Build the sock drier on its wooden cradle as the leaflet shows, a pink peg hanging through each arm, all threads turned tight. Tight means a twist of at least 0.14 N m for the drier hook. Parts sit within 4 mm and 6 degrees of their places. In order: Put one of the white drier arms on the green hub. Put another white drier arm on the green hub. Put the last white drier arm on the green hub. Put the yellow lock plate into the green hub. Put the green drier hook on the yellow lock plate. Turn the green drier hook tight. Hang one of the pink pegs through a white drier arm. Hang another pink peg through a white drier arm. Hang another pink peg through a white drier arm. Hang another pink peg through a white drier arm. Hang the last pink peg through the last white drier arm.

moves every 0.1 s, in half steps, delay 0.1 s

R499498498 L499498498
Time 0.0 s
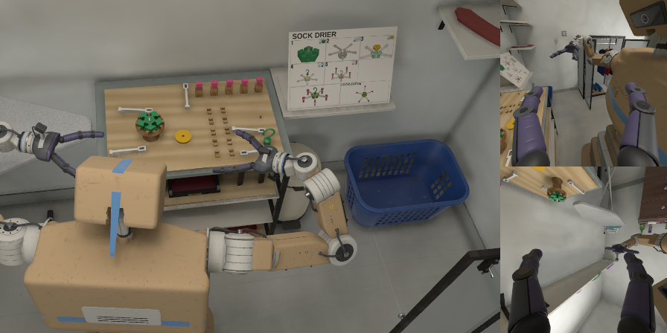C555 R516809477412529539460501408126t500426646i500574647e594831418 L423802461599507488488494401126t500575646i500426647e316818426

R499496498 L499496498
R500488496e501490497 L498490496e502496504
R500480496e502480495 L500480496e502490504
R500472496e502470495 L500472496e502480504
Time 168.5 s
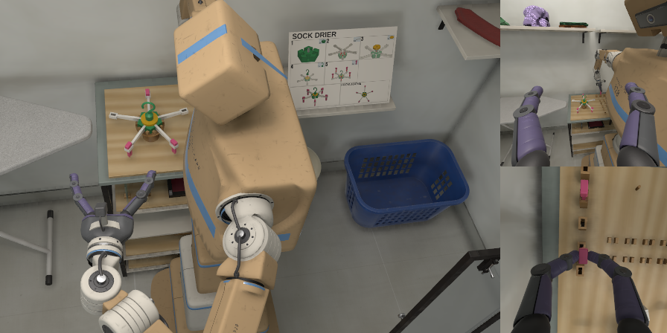C555 R499859598530595508523501403009t500487645i500512646e484738577 L457723393492507599600494508126t500575646i500426647e509746297

R449466421499486498500
R447466417499484498500
R447464417500484500500
R447462417498482501500
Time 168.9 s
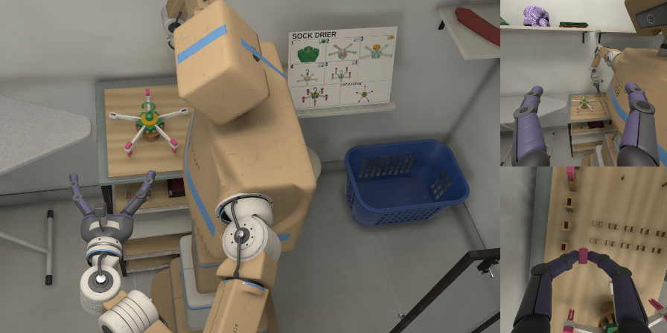C555 R489853584530595511532501405009t500487645i500512646e484733576 L457723393492507599600494508126t500575646i500426647e509746297

R452468421499480498500
R460480429499482498500
R472492440500486500500
R485500456
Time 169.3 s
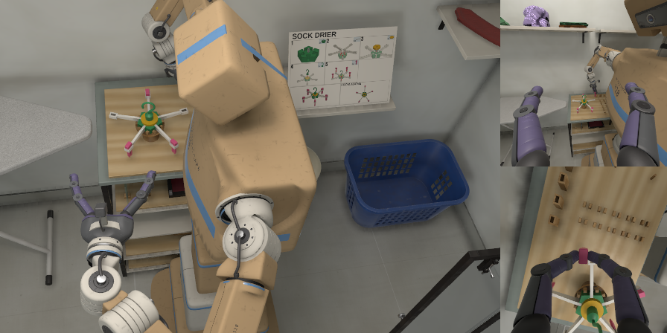C555 R479847568528595514544501410009t500487645i500512646e482735576 L457723393492507599600494508126t500575646i500426647e509746297

R493504472
hold
hold
hold
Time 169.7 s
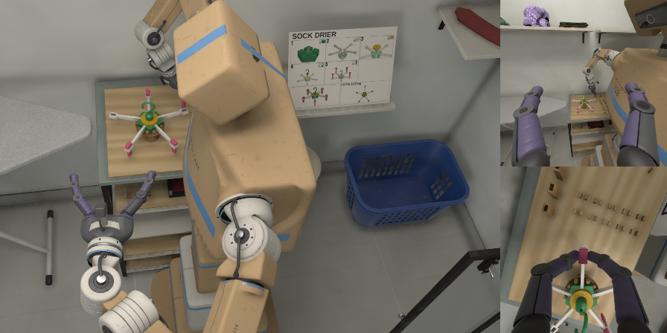C555 R476848562527595515547501412009t500487645i500512646e481740576 L457723393492507599600494508126t500575646i500426647e509746297

R504506498498500501500
R505512497
R504516498
R504514498
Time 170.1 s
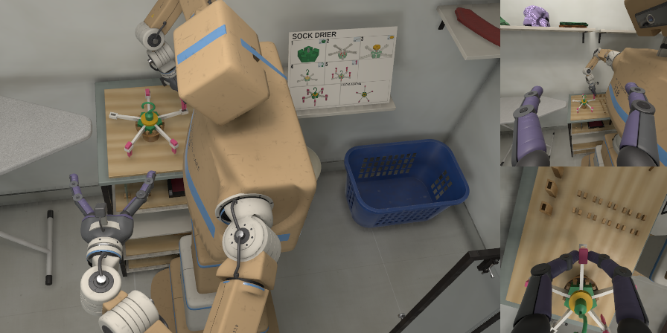C555 R477850561527595514547500412009t500487645i500512646e481741576 L457723393492507599600494508126t500575646i500426647e509746297

R504514498
R502516499
R502518499
R504520498
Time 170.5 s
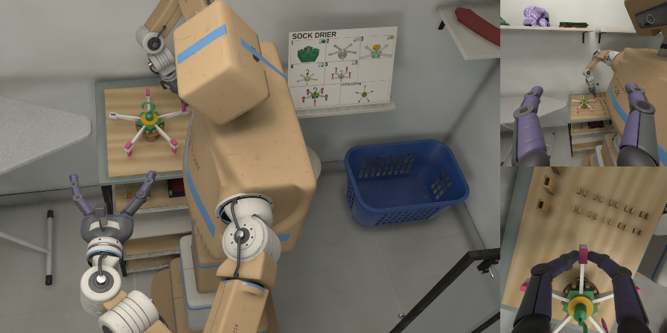C555 R477854561527595514547500412009t500487645i500512646e480745575 L457723393492507599600494508126t500575646i500426647e509746297

R503522501
R502526499
R502528499
R502528499
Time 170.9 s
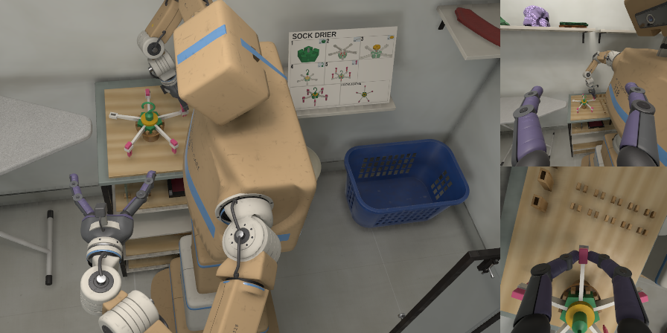C555 R477859561527595514547500412009t500487645i500512646e480748574 L457723393492507599600494508126t500575646i500426647e509746297

R503522501
R504516498
R502508499
R502502499
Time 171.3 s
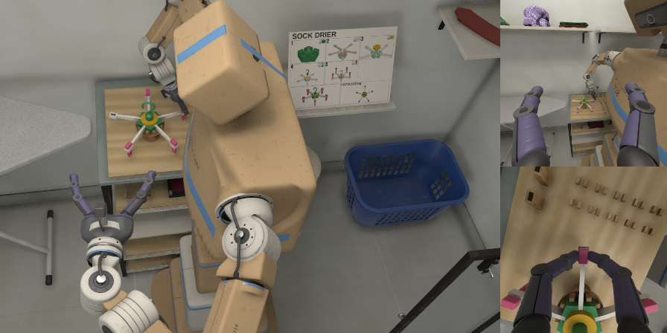C555 R477864561527595514547500411009t500487645i500512646e480753573 L457723393492507599600494508126t500575646i500426647e509746297

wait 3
Rt500509496i500486494
Rt500503499i500495498
Rt500499500i500501500
Rt500497500i500503500
Rt500495500i500505500
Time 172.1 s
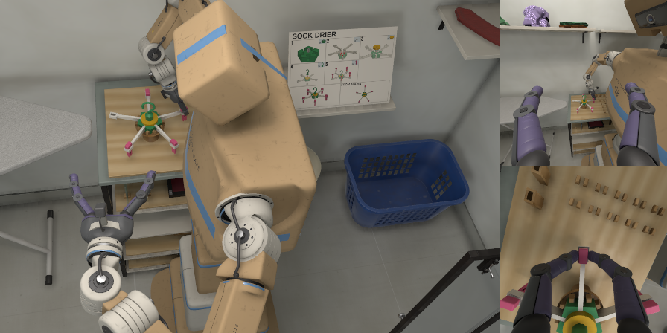C555 R477864561527595514547500412011t500486646i500513646e480753573 L457723393492507599600494508126t500575646i500426647e509746297

Rt500490500i500510500
Rt500493500i500508500
hold
R504496500
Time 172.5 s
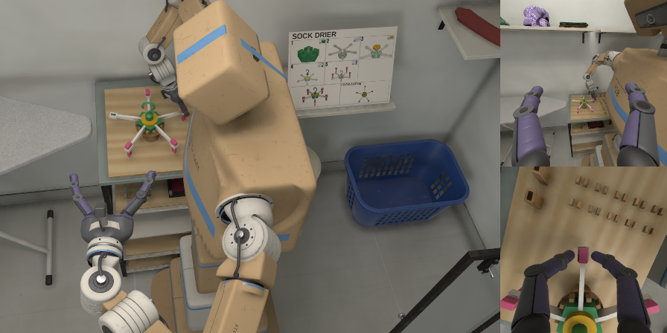C555 R477864561527595514547500412029t500476646i500522646e480753573 L457723393492507599600494508126t500575646i500426647e509746297

R507482501
R512470505
R532464520500504500500
R557466534501506497500
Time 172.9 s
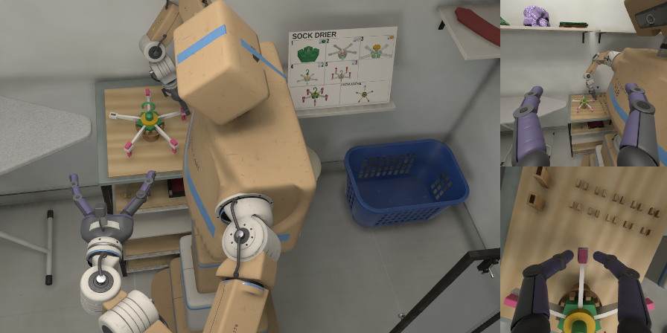C555 R478861562527595514547500411030t500476646i500523646e481748575 L457723393492507599600494508126t500575646i500426647e509746297

R575470547500510496500
R579476554500512496500
R581482562502514495500
R582488566502514495500
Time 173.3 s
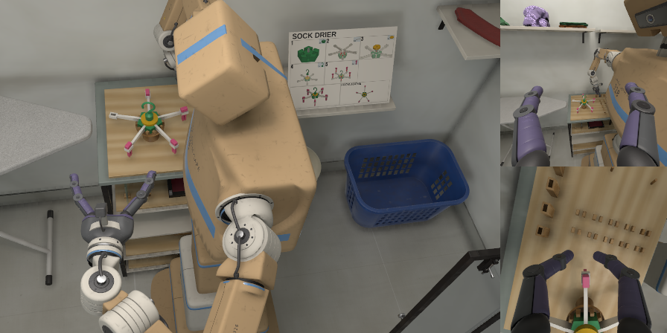C555 R491856571530594513541500409030t500476646i500523646e483738576 L457723393492507599600494508126t500575646i500426647e509746297

R581496567502514495500
R577504569501514497500
R573512569501514497500
R573516569500512496500
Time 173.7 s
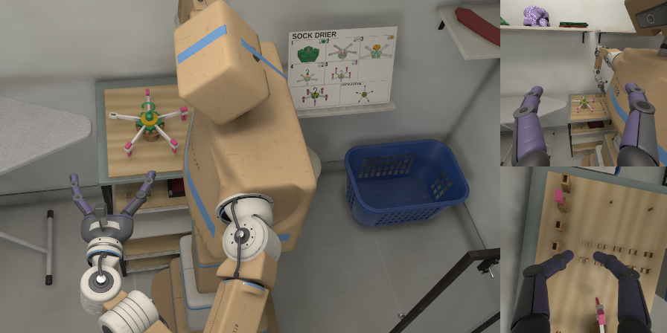C555 R510856587535593511530500405030t500476646i500523646e484735577 L457723393492507599600494508126t500575646i500426647e509746297

R570522568502510495500
R567526567503510496500
R560524557504508498500
R549518545502506499500
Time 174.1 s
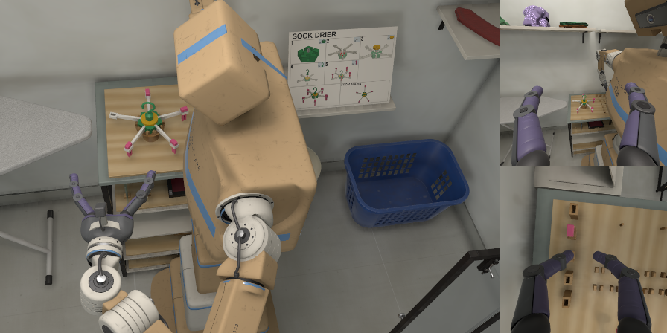C555 R524861601539592508522499402030t500476646i500523646e488745577 L457723393492507599600494508126t500575646i500426647e509746297

R536512531
R525508519
R513502509502500499500
hold
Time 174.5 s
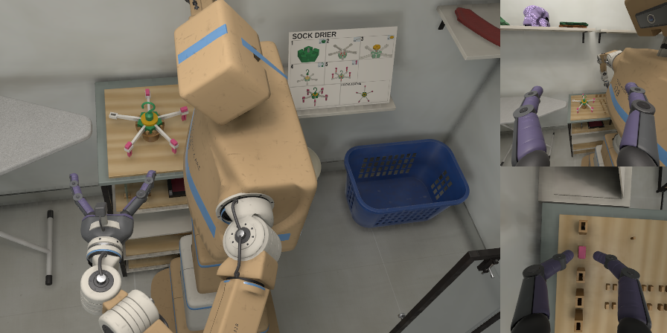C555 R530864607540591507520499402030t500476646i500523646e490750576 L457723393492507599600494508126t500575646i500426647e509746297

hold
hold
R502510499501500502500
R502520499
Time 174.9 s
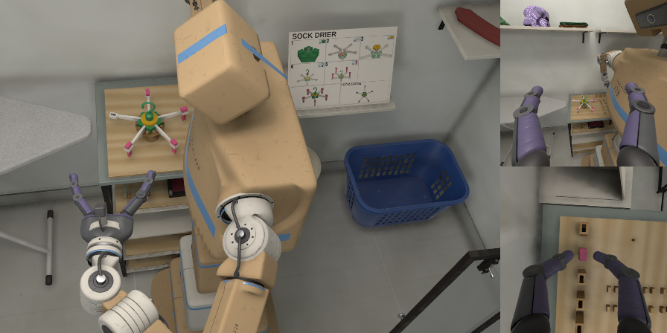C555 R530865608540591508520500402030t500476646i500523646e490751576 L457723393492507599600494508126t500575646i500426647e509746297

R501524497501500502500
R499522498
R502520499
R502514499
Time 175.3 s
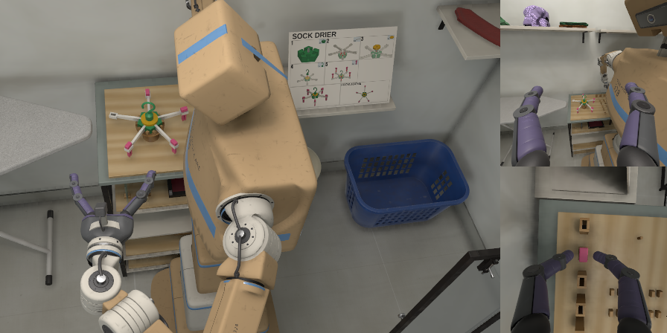C555 R530870607540592508520500402030t500476646i500523646e491755575 L457723393492507599600494508126t500575646i500426647e509746297

R504506498
R502500499
hold
hold
R504498498
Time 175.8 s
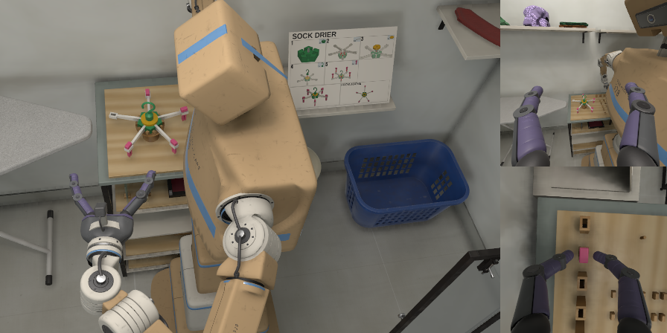C555 R530871608540592508520500402030t500476646i500523646e492758574 L457723393492507599600494508126t500575646i500426647e509746297

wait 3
Rt500504500i500496500
hold
Rt500504500i500496500
Rt500504500i500496500
Rt500504500i500496500
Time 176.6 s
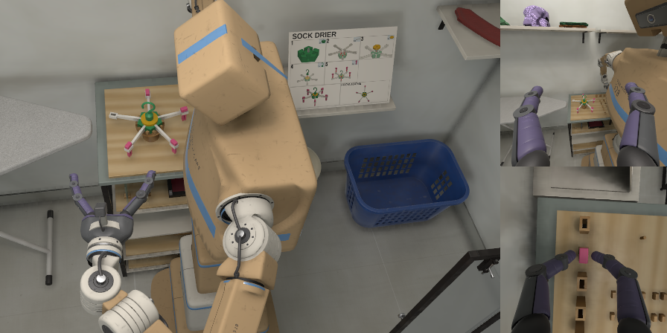C555 R530871608540592508520500402023t500480646i500519646e492758574 L457723393492507599600494508126t500575646i500426647e509746297

Rt500504500i500496500
Rt500504500i500496500
Rt500504500i500496500
Rt500504500i500496500
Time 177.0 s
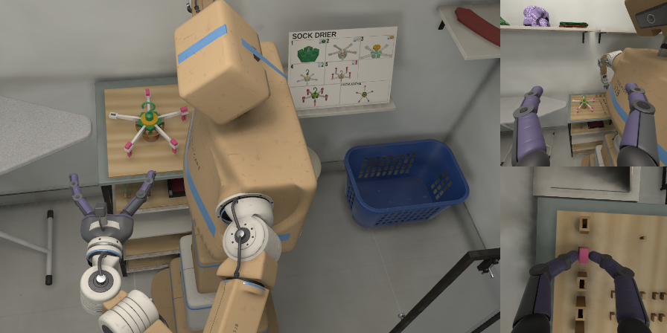C555 R530871608540592508520500402013t500485646i500515646e492758574 L457723393492507599600494508126t500575646i500426647e509746297

Rt500502499i500496498
Rt500506497i500489495
Rt500511495i500482492
R502488499t500512495i500482492
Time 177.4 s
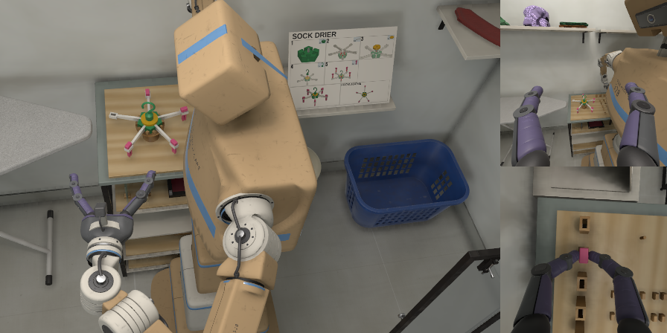C555 R530871608540592508520500402010t500486646i500513646e492758574 L457723393492507599600494508126t500575646i500426647e509746297

R502472499t500512495
R502456499
R504448498
R499454494500494500500
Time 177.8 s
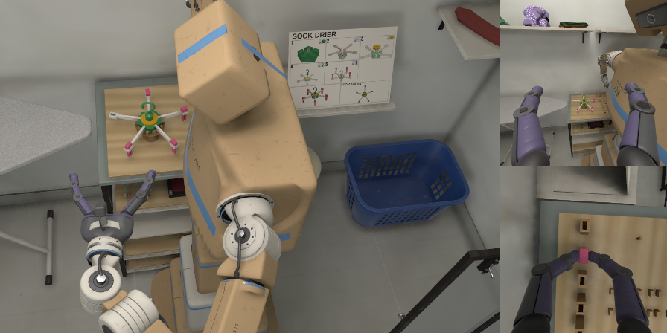C555 R530867608539592508520500402009t500487645i500512646e491753576 L457723393492507599600494508126t500575646i500426647e509746297

R491468491500482500500
R477480485500470500500
R461484477500464500500
R449482470500462500500
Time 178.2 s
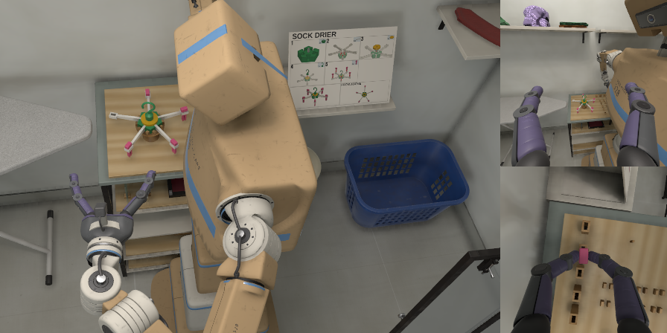C555 R527860606538591513532501405009t500487645i500512646e488744577 L457723393492507599600494508126t500575646i500426647e509746297

R444482465500462500500
R439482463500462500500
R439484463500462500500
R437484464500462500500
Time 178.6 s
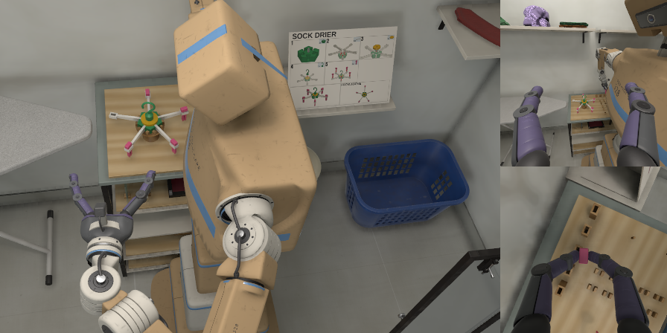C555 R515857600533591524557501418009t500487645i500512646e485737577 L457723393492507599600494508126t500575646i500426647e509746297

R436484461500460500500
R436482463500462500500e502490499
R436484461500462500500
R436484463500462500500
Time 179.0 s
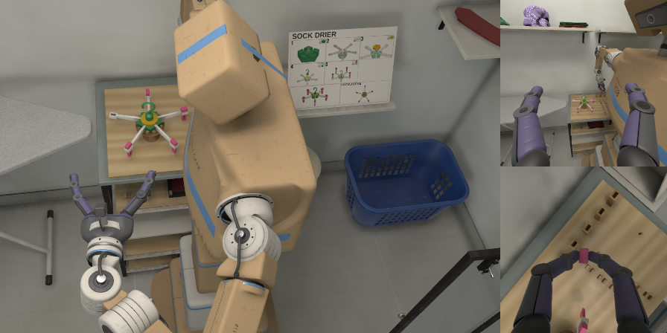C555 R501854592525591532578501437009t500487645i500512646e484733576 L457723393492507599600494508126t500575646i500426647e509746297

R437484464500460500500
R437484464500460500500
R439484463500462500500
R440484465500462500500
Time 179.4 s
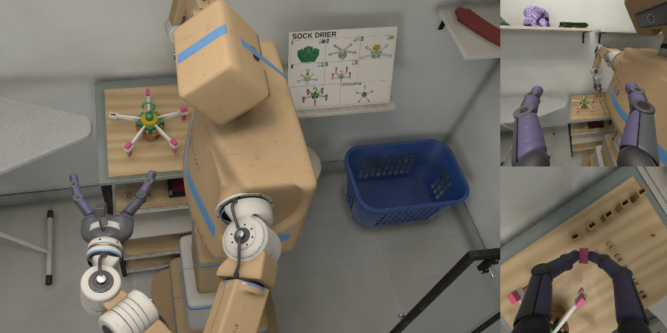C555 R486850584514591538593500464009t500487645i500512646e483733576 L457723393492507599600494508126t500575646i500426647e509746297

R441486467500462500500
R441486467500462500500
R444486470502462499500
R444486470501460502500
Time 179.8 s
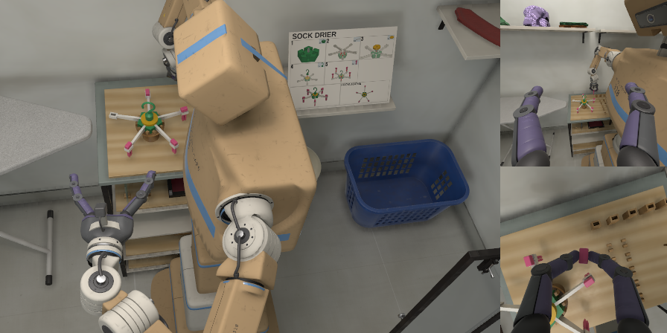C555 R472847577504591541600500491009t500487645i500512646e482736576 L457723393492507599600494508126t500575646i500426647e509746297

R449488470500462500500
R449488470500462500500
R449488470500460500500
R451488473501460502500
